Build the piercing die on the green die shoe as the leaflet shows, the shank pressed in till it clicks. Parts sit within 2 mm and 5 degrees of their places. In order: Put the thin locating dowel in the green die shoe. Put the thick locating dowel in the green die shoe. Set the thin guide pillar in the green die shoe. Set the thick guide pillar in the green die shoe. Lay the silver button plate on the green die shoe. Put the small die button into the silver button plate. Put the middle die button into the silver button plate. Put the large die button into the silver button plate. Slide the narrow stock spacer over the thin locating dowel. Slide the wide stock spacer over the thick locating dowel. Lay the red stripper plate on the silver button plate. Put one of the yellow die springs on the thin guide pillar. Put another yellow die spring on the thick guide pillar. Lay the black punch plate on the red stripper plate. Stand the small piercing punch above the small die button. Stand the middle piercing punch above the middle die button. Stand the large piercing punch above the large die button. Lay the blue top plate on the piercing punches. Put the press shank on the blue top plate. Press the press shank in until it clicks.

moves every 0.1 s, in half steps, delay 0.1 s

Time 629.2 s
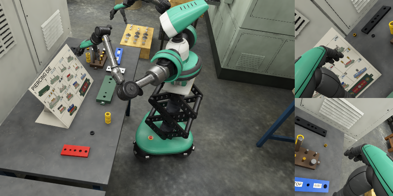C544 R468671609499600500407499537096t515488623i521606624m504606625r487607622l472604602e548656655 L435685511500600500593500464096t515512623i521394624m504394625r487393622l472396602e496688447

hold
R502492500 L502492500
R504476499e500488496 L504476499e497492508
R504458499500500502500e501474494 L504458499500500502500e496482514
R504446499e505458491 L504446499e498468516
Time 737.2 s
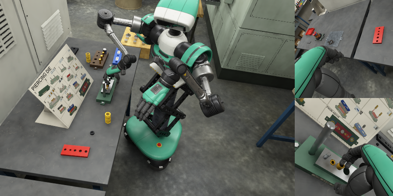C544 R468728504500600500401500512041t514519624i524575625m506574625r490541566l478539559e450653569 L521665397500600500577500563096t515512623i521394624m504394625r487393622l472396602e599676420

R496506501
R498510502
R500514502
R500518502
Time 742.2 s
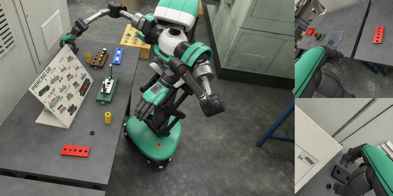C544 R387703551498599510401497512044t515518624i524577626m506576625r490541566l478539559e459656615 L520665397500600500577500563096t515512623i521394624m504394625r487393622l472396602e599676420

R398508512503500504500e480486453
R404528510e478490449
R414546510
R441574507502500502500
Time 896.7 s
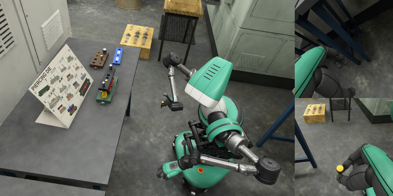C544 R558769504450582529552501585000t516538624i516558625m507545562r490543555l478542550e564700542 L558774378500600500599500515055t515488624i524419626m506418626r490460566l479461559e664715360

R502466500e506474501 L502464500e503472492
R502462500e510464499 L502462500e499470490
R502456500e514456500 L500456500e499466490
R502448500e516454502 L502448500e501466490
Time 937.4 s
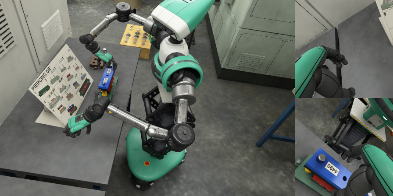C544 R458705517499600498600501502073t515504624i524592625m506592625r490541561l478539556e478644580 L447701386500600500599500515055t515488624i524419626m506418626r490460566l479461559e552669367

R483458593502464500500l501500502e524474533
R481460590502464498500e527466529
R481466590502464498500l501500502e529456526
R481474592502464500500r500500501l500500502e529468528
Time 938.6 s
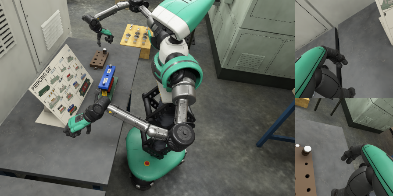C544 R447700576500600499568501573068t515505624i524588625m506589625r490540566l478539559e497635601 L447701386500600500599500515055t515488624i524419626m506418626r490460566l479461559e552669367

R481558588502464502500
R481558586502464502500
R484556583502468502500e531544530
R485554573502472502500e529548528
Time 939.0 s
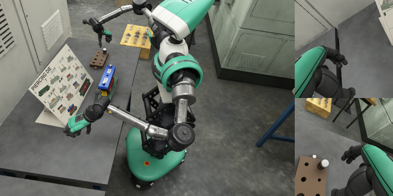C544 R443712595500600499547501588068t515505624i524588625m506589625r490540566l478539559e503641608 L447701386500600500599500515055t515488624i524419626m506418626r490460566l479461559e552669367

R490546549502480502500
R495534524502490500500
R499518508502496500500
hold
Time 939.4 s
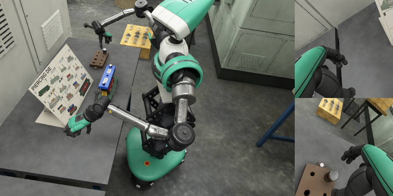C544 R442721604500600500537500593068t515505624i524588625m506589625r490540566l478539559e507648611 L447701386500600500599500515055t515488624i524419626m506418626r490460566l479461559e552669367

hold
hold
R500512500t500503500i500497500m500497500
R498526500t500505500i500494500m500495500
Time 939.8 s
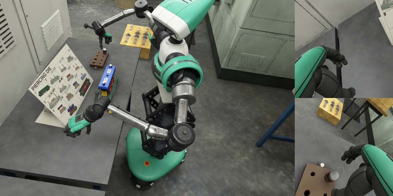C544 R442722604500600500536500593068t515505624i524588625m506589625r490540566l478539559e507648611 L447701386500600500599500515055t515488624i524419626m506418626r490460566l479461559e552669367

R498534500t500505500m500495500
R500536498t500505500i500494500m500495500e494516497
R500532498t500505500i500495500m500495500e496518500 Le498496500
R500524500i500495500m500495500e500514500
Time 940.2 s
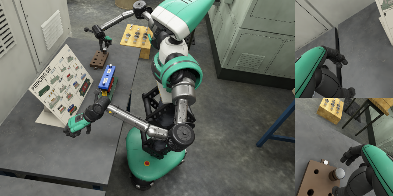C544 R442729604500600500536500593056t515511624i524581625m506583625r490540566l478539559e505650610 L447701386500600500599500515055t515488624i524419626m506418626r490460566l479461559e552669367

Rt500504500i500495500m500495500
R502504500t500504500i500495500m500495500
Rt500504500i500495500m500495500
Rt500504500i500495500m500495500
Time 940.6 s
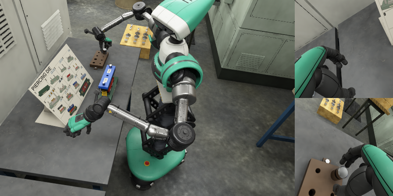C544 R442731604500600500536500593045t515516624i524575625m506576625r490540566l478539559e505652610 L447701386500600500599500515055t515488624i524419626m506418626r490460566l479461559e552668366

Rt500504500i500495500m500495500
Rt500504500i500495500m500495500
Rt500504500i500495500m500495500
Rt500504500i500495500m500495500
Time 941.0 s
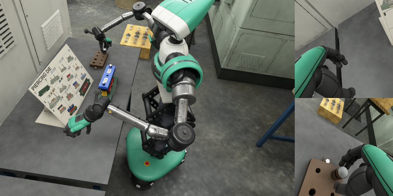C544 R442731604500600500536500593034t515520624i524569625m506570625r490540566l478539559e505652610 L447701386500600500599500515055t515488624i524419626m506418626r490460566l479461559e552669366

Rt500504500i499500500m500495500
R500500500t500504500i500501500m500498500
Rt500504500m500501500
Rt500505500
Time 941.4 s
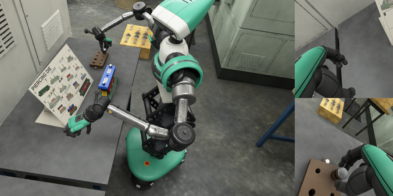C544 R442731604500600500536500593028t515525624i523568625m506567626r490540566l478539559e505652610 L447701386500600500599500515055t515488624i524419626m506418626r490460566l479461559e552669366

Rt500505500
Rt500505500
Rt500504500
Rt500503499i500498499m500497499
R500498500t500510497i499494499m500494498r500501498l501500498
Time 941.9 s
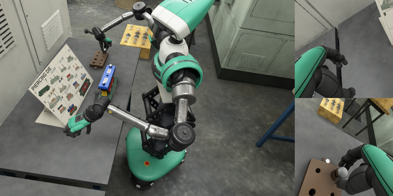C544 R442731604500600500536500593024t515530625i524568625m506569626r490540566l478539559e505652610 L447701386500600500599500515055t515488624i524419626m506418626r490460566l479461559e552669366

R500492500t501517494i499490497m500490496r500500497
R500484500t501518494m500490497l501500497
R500472500t502518494i499490498m500490497r500500497
R503460494500498500500r500500497l501500497
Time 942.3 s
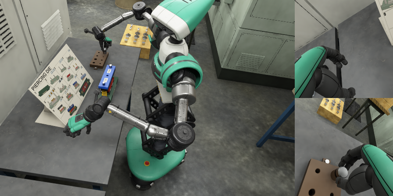C544 R442730604500600500536500593020t515531624i524566625m506567625r490540564l479539557e505651610 L447701386500600500599500515055t515488624i524419626m506418626r490460566l479461559e552669366

R507442473500490500500i498491498r500500497
R513430445500480500500r500500497l500500498
R517438424500470500500r500500497l500500498
R519456410500466500500
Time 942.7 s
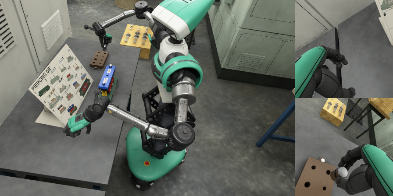C544 R443719598500600500529500596020t516531624i524566625m507567625r491540560l479539554e508650612 L447701386500600500599500515055t515488624i524419626m506418626r490460566l479461559e552669366

R520468406500464500500t501518494r500501498l500501498
R520474406500464500500e480482485
R522476406500464498500e474478481
R522474404498464498500r499501499l500501499e469478476
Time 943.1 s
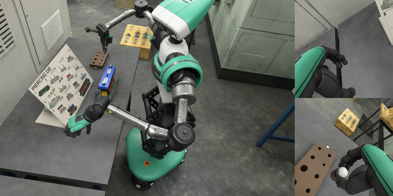C544 R447711578499600501503499600020t516531624i524566625m507567625r491541558l479540552e506647610 L447701386500600500599500515055t515488624i524419626m506418626r490460566l479461559e552668366

R522476406498464498500e467482474
R520472406500464500500e465478472
R520474406500462500500r500501499l500501499e460474461
R522476406498462500500e463472459
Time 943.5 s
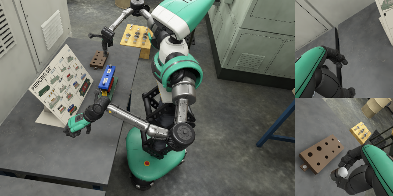C544 R451706557500600501476499597020t516531624i524566625m507567625r490541557l478541551e498643604 L447701386500600500599500515055t515488624i524419626m506418626r490460566l479461559e552668366

R520474406498464500500e462460449
R520474406500464500500e463452443
R522474406500464500500e465456439
R522474406498464498500e474450436
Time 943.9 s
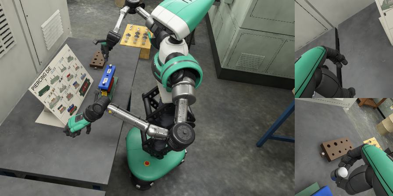C544 R455700537499600501450499587020t516531624i524566625m507567625r490542556l478542551e489634594 L447701386500600500599500515055t515488624i524419626m506418626r490460566l479461559e552668366

R520474406498464498500e476454433
R519478408500464500500e478464437
R518496416498468500500
R515518429498472500500
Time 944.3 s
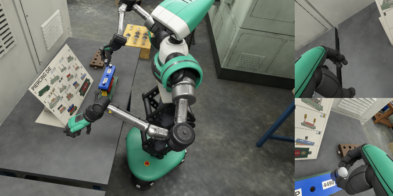C544 R459695516500600501429499570020t516531624i524566625m507567625r490542556l478542551e483625579 L447701386500600500599500515055t515488624i524419626m506418626r490460566l479461559e552669366

R509530457498484500500
R504530486
R500518500
hold
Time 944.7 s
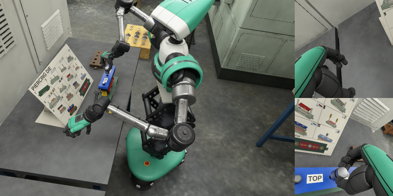C544 R461701506500600500420500561020t516531624i524566625m507567625r490542556l478542551e479626571 L447701386500600500599500515055t515488624i524419626m506418626r490460566l479461559e552669366

R500500502
hold
hold
R502500500502498502500
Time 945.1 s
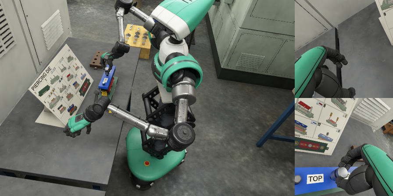C544 R461702506500600500421500561020t516531624i524566625m507567625r490542556l478542551e479627571 L447701386500600500599500515055t515488624i524419626m506418626r490460566l479461559e552669366

R504500500501498504500
R504502500
R502504500
R502506500
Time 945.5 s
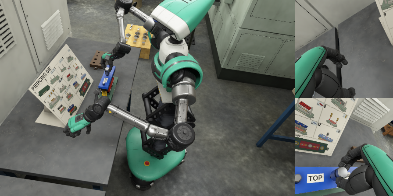C544 R461702506498600501420498560020t516531624i524566625m507567625r490542556l478542551e479627570 L447701386500600500599500515055t515488624i524419626m506418626r490460566l479461559e552669366

R500506500
R500508500
R500508500
R500506500
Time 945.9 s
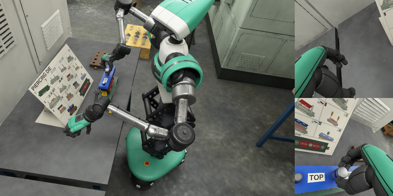C544 R461704506498600501420498560020t516531624i524566625m507567625r490542556l478542551e478627570 L447701386500600500599500515055t515488624i524419626m506418626r490460566l479461559e552669366

R500504500
hold
hold
R500500500t501514496i500494498m499493497r500501500
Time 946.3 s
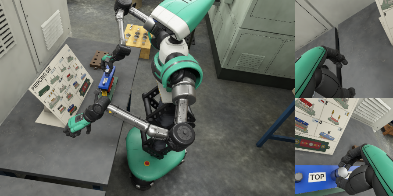C544 R461705506498600501420498560020t516531624i523566625m507567625r490542556l478542551e478628570 L447701386500600500599500515055t515488624i524419626m506418626r490460566l479461559e552669366

Rt500505499i500498499m500497499
R502498500t500499500i500501500m500501500r500499500
R502494500t500499500i499501500r500499500
R502484498t500498500i499502500m500502500
R507472495t500498500i500502500m500502500
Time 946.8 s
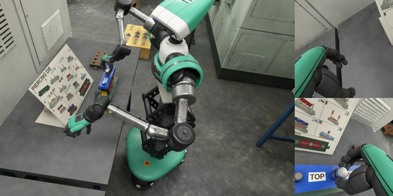C544 R462705506498600501420498560024t515529624i524568625m506568626r490542556l478542550e478628570 L447701386500600500599500515055t515488624i524419626m506418626r490460566l479461559e552669366

R520466488t500493500i500506500m500506500r500500501l500499501
R528470481500500498500t500491500i500506500m500506500r500498503l500499503
R524492483i500504500m500504500r500499506l501497504
R513508490498500498500l501498506
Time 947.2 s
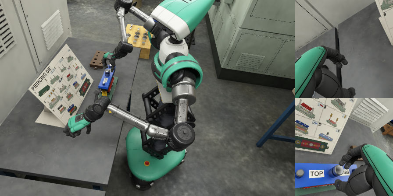C544 R466699503499600500420499560037t515522624i523574625m506574626r490541558l478541552e478625567 L447701386500600500599500515055t515488624i524419626m506418626r490460566l479461559e552669366

R504510497r500500503l500499503
R500504500500500498500r500500502l500500502
Rr500500502l500500502
hold
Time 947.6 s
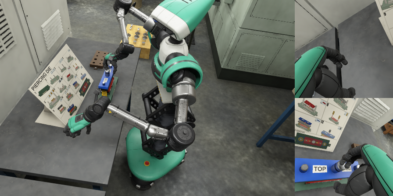C544 R467700502500600500420500560040t515520624i523574625m507575626r490540562l478539556e478626566 L447701386500600500599500515055t515488624i524419626m506418626r490460566l479461559e552669366

Rr500500502
R500502500r500500502l501500502
hold
R500508502
R502514502
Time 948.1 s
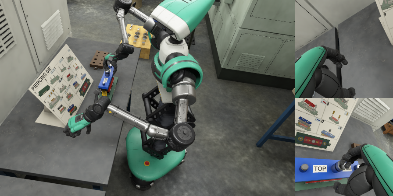C544 R467701502500600500420500560040t515520624i523574625m507575626r490540565l479539559e478626566 L447701386500600500599500515055t515488624i524419626m506418626r490460566l479461559e552669366

R502518502
R504522502
R504528502
R504532502
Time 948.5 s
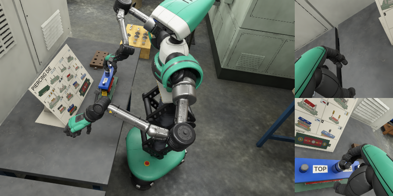C544 R467702502498600500420498560038t515520624i524573625m506573624r490541566l479539560e477626566 L448701386499600500599501515055t515488624i524419626m506418626r490460566l479461559e552668366

R504532502i500501501
hold
Ri501502502m500502502
hold
